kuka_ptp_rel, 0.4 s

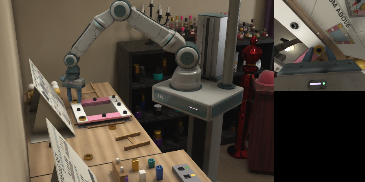R joints 53 51 4 89 -5 40 -73, 424 -442 51, 0 0 -100, 43 -90 0, 45. Torso joints 559. Base. Camera 1373 959 760, -66 -65 -37, -70 71 0

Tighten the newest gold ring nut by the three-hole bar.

PTP_REL {A1 8.18, A2 1.41, A3 12.30, A4 -0.15, A5 -14.71, A6 2.05, A7 -40.78}
